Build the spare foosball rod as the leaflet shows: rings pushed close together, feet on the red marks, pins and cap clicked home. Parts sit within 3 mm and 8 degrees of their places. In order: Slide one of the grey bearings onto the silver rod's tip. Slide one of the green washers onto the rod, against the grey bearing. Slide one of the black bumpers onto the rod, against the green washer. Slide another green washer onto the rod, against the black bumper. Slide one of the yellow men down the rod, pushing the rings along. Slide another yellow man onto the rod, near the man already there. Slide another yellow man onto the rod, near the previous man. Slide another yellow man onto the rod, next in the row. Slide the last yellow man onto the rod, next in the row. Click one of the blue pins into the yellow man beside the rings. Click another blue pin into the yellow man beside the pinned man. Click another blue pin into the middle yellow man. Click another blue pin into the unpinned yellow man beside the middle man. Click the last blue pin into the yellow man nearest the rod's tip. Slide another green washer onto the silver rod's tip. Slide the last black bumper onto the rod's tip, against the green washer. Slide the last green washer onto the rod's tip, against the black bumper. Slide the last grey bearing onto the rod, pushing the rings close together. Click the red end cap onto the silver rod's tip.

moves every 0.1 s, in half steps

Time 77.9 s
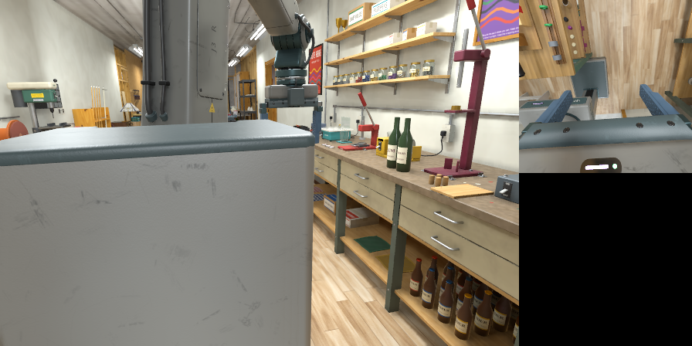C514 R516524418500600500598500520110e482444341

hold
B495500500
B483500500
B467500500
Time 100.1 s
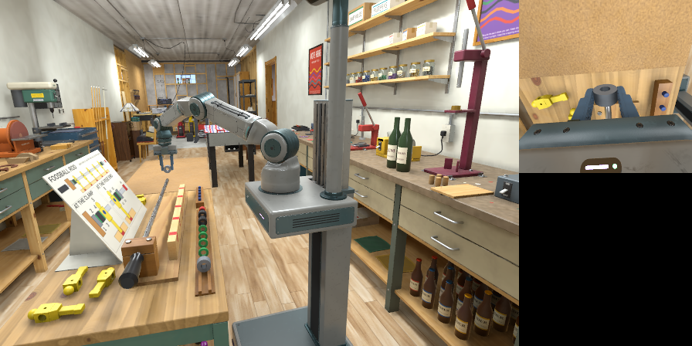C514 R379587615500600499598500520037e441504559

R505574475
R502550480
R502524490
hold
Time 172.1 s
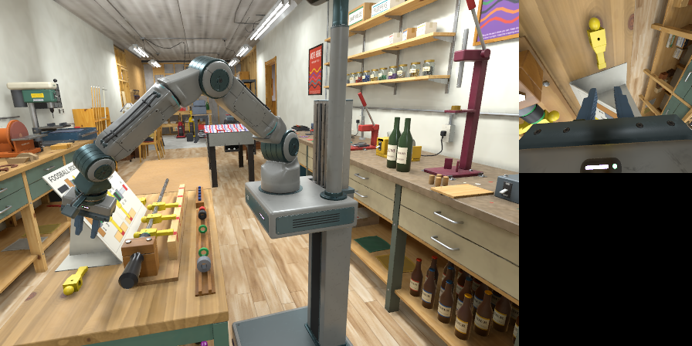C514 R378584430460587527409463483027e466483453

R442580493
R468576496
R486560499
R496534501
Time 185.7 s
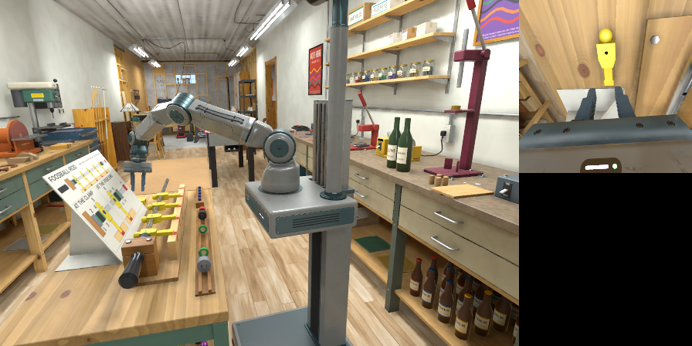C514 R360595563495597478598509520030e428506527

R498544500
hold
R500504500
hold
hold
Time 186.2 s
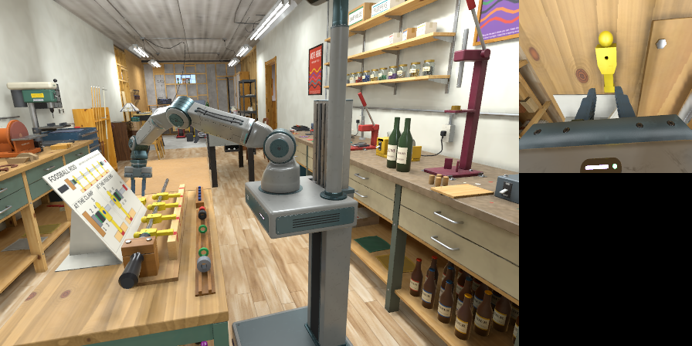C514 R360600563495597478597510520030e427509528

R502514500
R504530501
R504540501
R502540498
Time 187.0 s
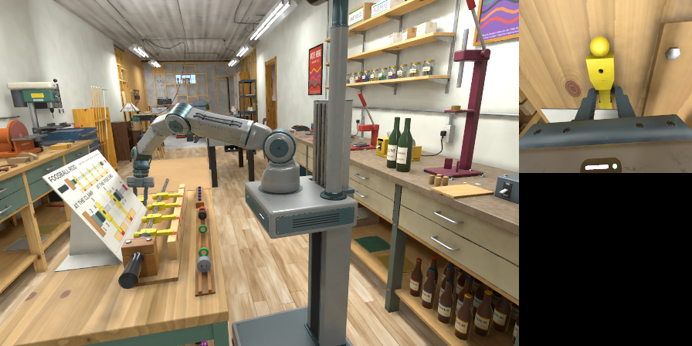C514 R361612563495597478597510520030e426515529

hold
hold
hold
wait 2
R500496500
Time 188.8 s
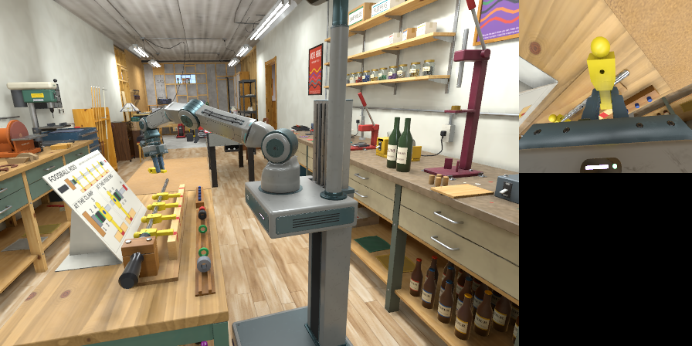C514 R377581595519597484548505588017e434512551

R545476589503448496500
R545492582503452496500
R539518561504458499500
R531540539504462499500
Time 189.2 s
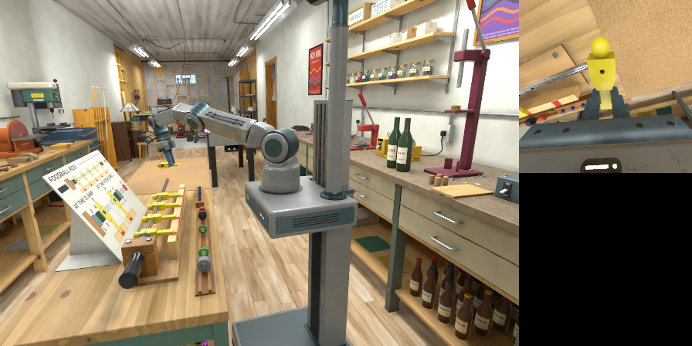C514 R388579615526597495509502600017e437514558

R522556513504462499500
R515568497504462499500e483488464
R506556489502472498500e484498466
R502538488502486498500
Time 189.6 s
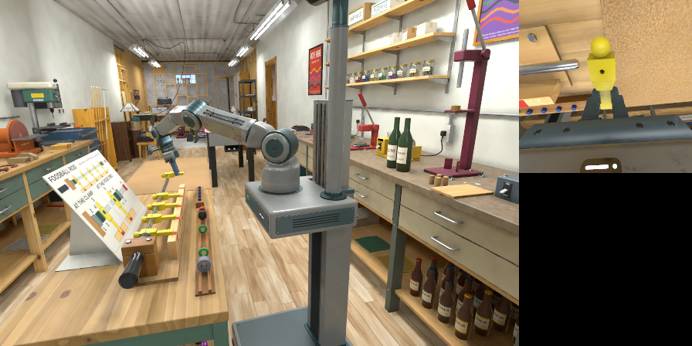C514 R391592616527596504483500598017e434513552

R501520494
R501506496
R500500498500500502500
hold
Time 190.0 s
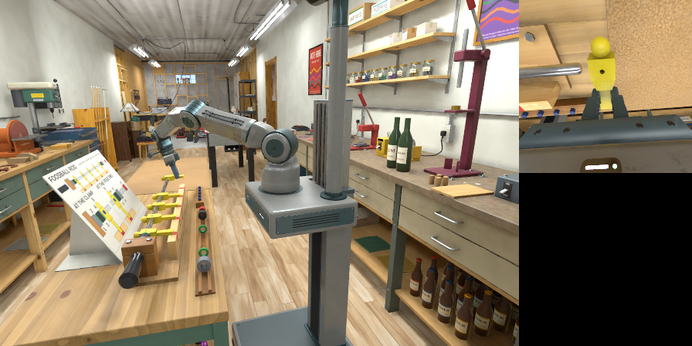C514 R392594615527596505481500598017e434513551

R500498500
hold
hold
R501500496498500498500
R500500492496500497500
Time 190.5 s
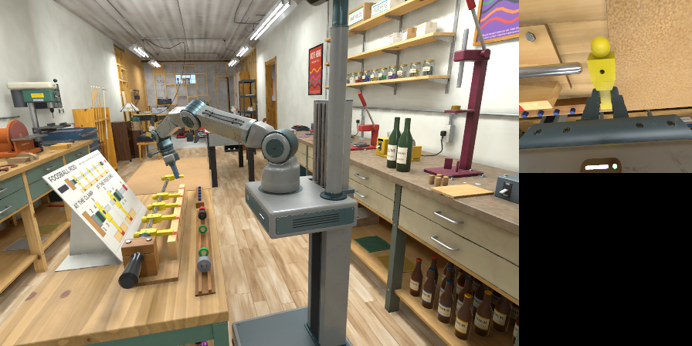C514 R392594615527596505481500598017e434513551

R500500488495500497500
R500500488495500497500
R502500488
R502500488
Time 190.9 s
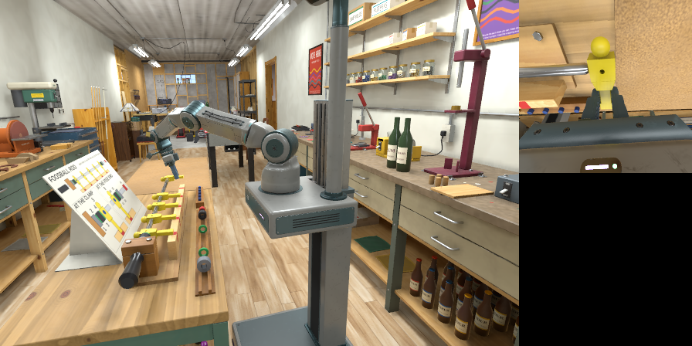C514 R392594613529596502481504598017e434513551

R502498488
R502498488
R502498490
R502500488
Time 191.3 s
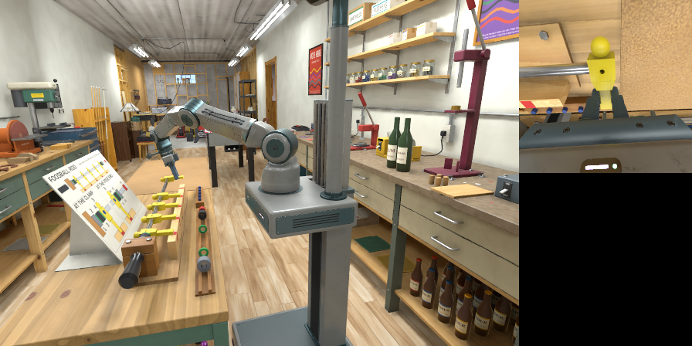C514 R392594610529596502481504598017e433511549

R502500488
R502500488
R502498488
hold
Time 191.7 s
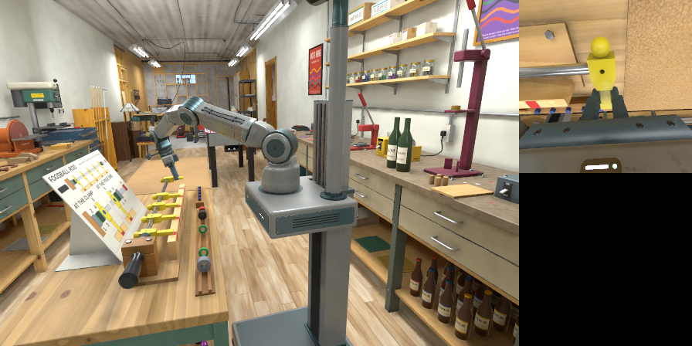C514 R393594608529596502481504598017e433509547

hold
R500500500
hold
hold
R502500488500500502500
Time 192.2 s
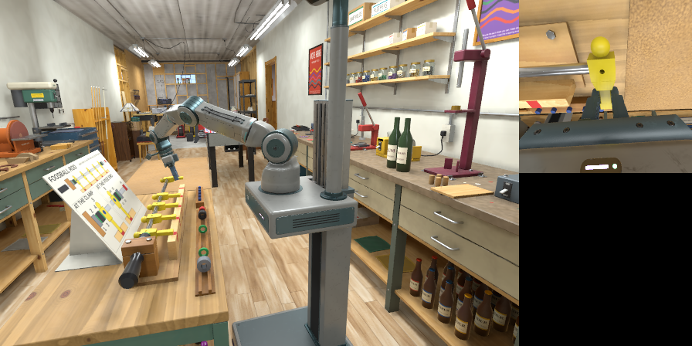C514 R393594607529596502481504598017e433509547

R505500476499500504500
R504498468
R506498462500498502500
R511500445
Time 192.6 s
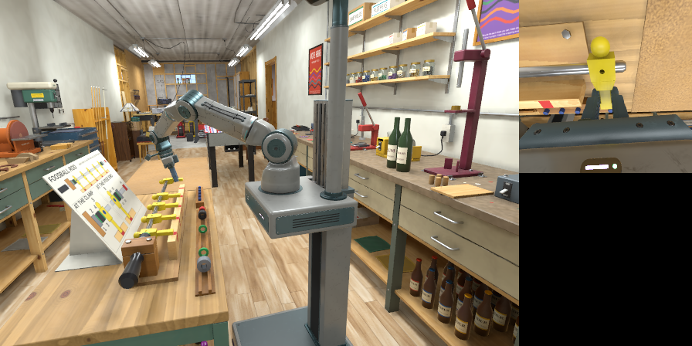C514 R394595601527596502480504598017e433503541

R515498425
R516498411
R516498411e505458434
R513498427500500502500
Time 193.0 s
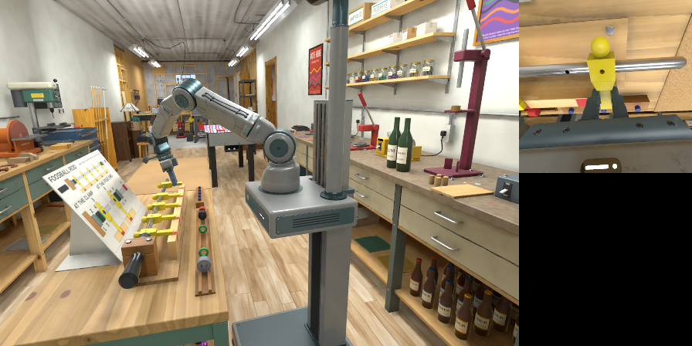C514 R398595581527596502479504598017e435493528

R509500445499502504500
R507502456498500508500
R507502465498500510500
R504502478498500508500
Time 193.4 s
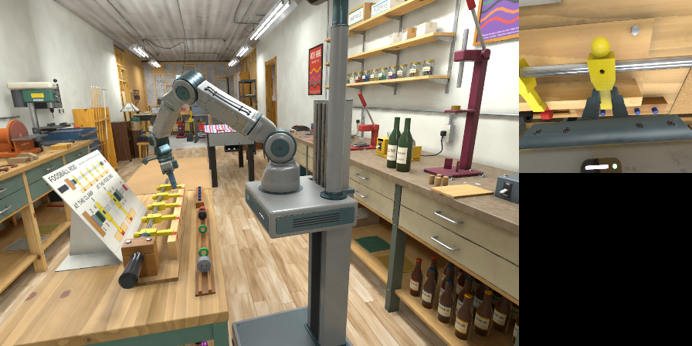C514 R400595572521598501480503598017e437487522

hold
hold
hold
hold
R500498500500500500513
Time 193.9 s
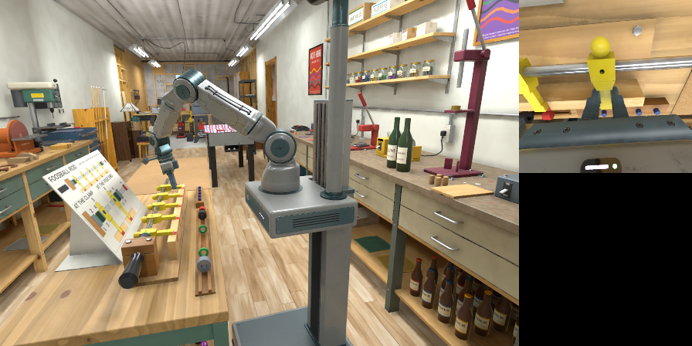C514 R400595572521598501480504598017e438486522

hold
R500500500
hold
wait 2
R500490500500504500500
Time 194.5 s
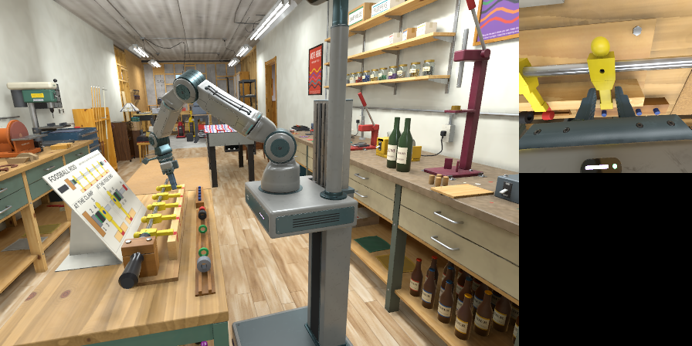C514 R400595572521598501480504598030e438486522

R502472500500514502500
R510462510499532504500
R527464526500556508500
R538476542502576511500
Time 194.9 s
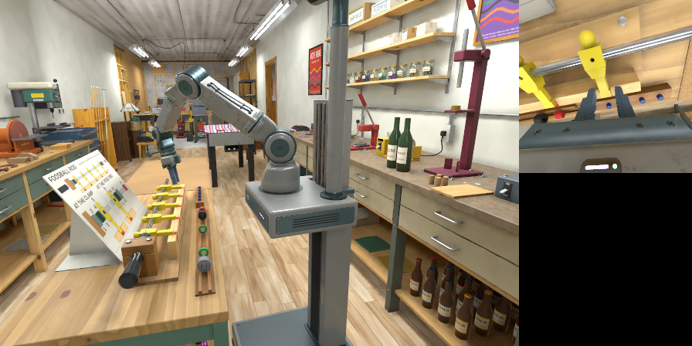C514 R402589575517598496504503600030e441482523

R545486550504584509500e515486515
R551498553506586509500e510492512
R551504553509586508500
R550510555509586506500
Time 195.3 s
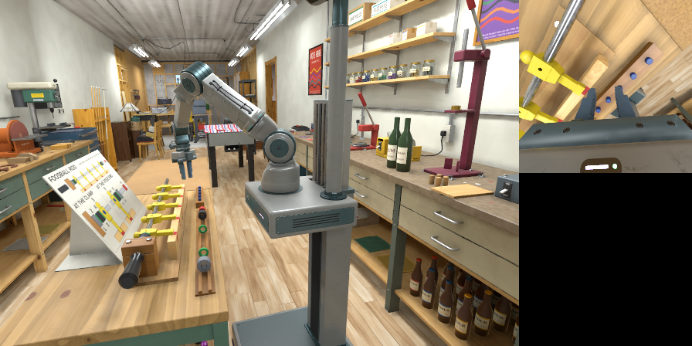C514 R411587584507600493557502582030e444479527

R548520555511586506500
R540530547511580504500
R529536530510566502500
R515532515506544501500
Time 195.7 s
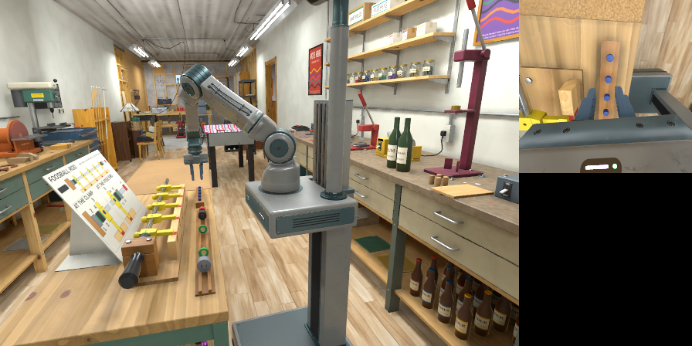C514 R421594596500600499596500528030e442482529

R505516505502520500500
hold
hold
hold
hold
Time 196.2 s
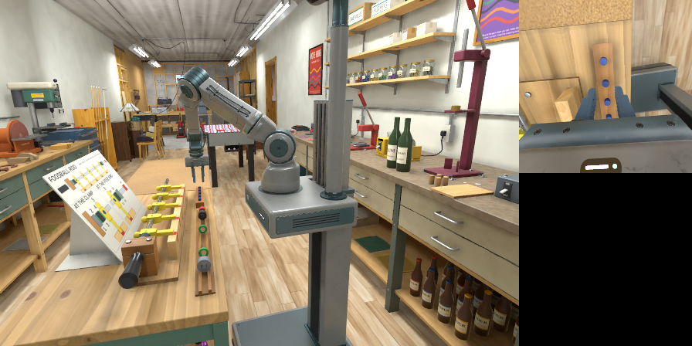C514 R422596596500600500598500520030e441484530

R498514500e491512496
R498530498
R500540498
R502540500502500500500
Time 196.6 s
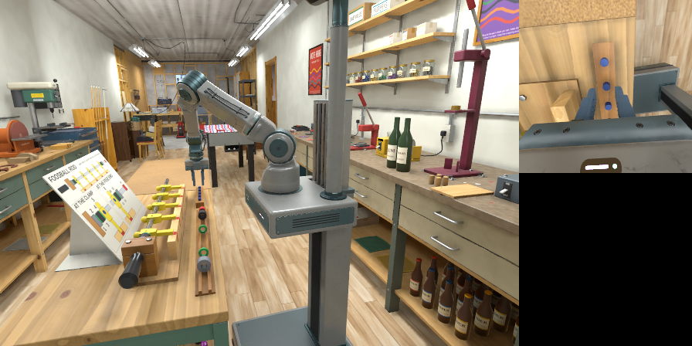C514 R422600596500600500598500520030e439487530

R502534500
R500528498
R500516498
hold
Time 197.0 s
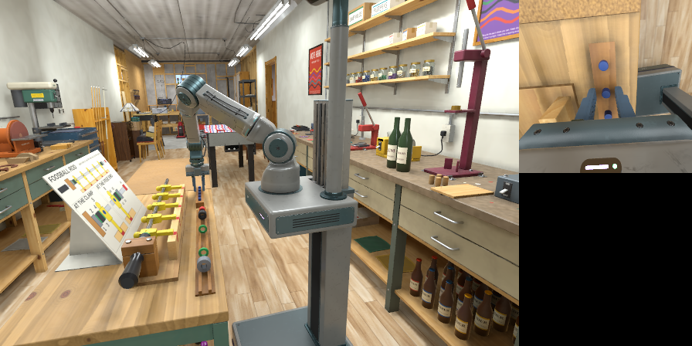C514 R422607596500600501598500520030e437490532

hold
R500500500500500500470
hold
hold
